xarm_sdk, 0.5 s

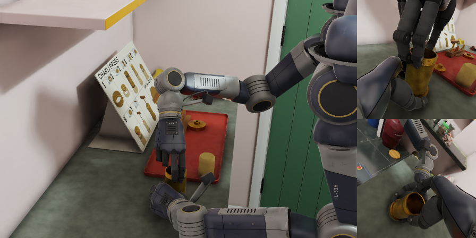R 432 53 910, 0 0 -100, -41 91 0, 50, tips 11 14 124, 25 79 126, 7 79 125, -10 43 56, -22 42 51. L 429 50 826, 1 -79 -61, -96 17 -23, 57, tips 15 -11 124, 22 -83 125, 5 -83 125, -12 -83 122, -28 -80 109. Base. Camera 121 926 1511, 30 -85 -44, -94 -35 3
right.set_servo_cartesian([432.3, 52.9, 909.8, 179.9, 0.0, -155.5])
right.set_gripper_position(441)
right.move_thumb(11.5, 14.1, 124.1)
right.move_index(24.5, 78.6, 125.6)
right.move_middle(7.2, 79.2, 125.2)
right.move_ring(-9.9, 42.8, 55.9)
right.move_little(-21.9, 42.0, 50.6)
left.set_servo_cartesian([428.8, 50.2, 826.1, -159.1, -49.0, -116.1])
left.set_gripper_position(506)
left.move_thumb(14.6, -10.8, 124.3)
left.move_index(21.6, -82.8, 125.2)
left.move_middle(4.9, -82.9, 124.9)
left.move_ring(-12.4, -83.2, 121.6)
left.move_little(-27.7, -80.5, 108.8)
base.move(0.0, 0.0, 0.0)

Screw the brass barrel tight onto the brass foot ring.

right.set_servo_cartesian([431.1, 52.3, 908.3, 180.2, -0.2, -214.0])
right.set_gripper_position(312)
right.move_thumb(19.2, 33.1, 122.1)
right.move_index(23.0, 68.4, 124.1)
right.move_middle(6.6, 69.3, 123.5)
right.move_ring(-10.3, 42.3, 56.0)
right.move_little(-21.4, 41.3, 51.0)
left.set_servo_cartesian([429.1, 50.9, 825.2, -159.2, -49.1, -115.8])
left.set_gripper_position(373)
left.move_thumb(15.7, -23.1, 123.2)
left.move_index(20.6, -76.7, 125.1)
left.move_middle(4.0, -79.9, 124.8)
left.move_ring(-12.4, -80.1, 121.6)
left.move_little(-27.6, -80.3, 108.9)
